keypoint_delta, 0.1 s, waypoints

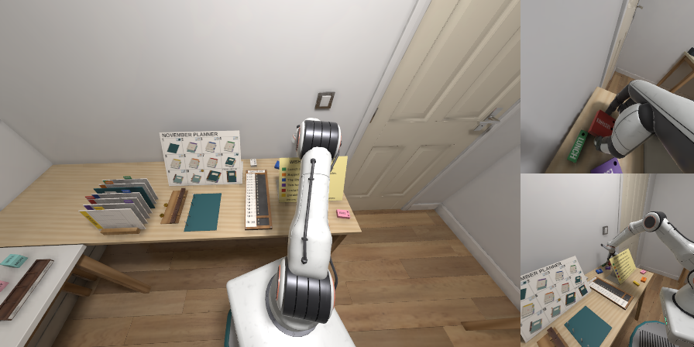R 317 746 813, -7 95 30, 100 6 4, 35, tips 21 27 177, 22 103 178, 9 63 89, -14 60 80, -31 59 72. Base. Camera 782, 0 73 69, 100 0 0

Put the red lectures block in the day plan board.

R494446491516501502485498501t501508499i501492499m500500500r500502500l501500500 B500500500
